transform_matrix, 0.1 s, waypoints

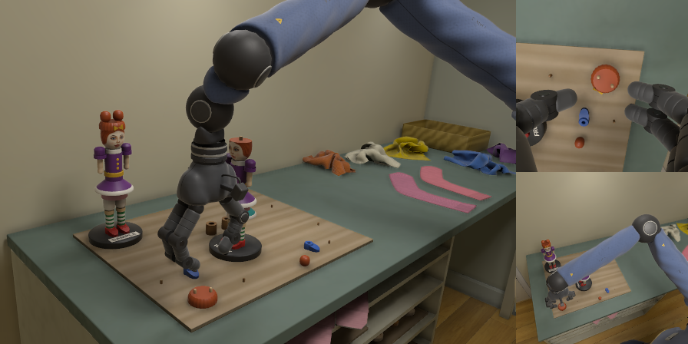R 686 262 99, 0 -1 -100, 31 95 -1, 58, tips 0 -41 166, 15 39 167, -15 40 168. Camera 290 885 488, 42 -86 -30, -89 -46 6
matrix: -0.950 0.313 -0.004 0.686 0.313 0.950 -0.007 0.262 0.002 -0.008 -1.000 0.099; gripper: 0.058; thumb: 0.000 -0.041 0.166; index: 0.015 0.039 0.167; middle: -0.015 0.040 0.168

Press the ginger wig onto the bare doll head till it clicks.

matrix: -0.953 0.302 0.004 0.689 0.302 0.953 0.003 0.267 -0.003 0.004 -1.000 0.066; thumb: 0.000 -0.040 0.166; index: 0.015 0.040 0.168
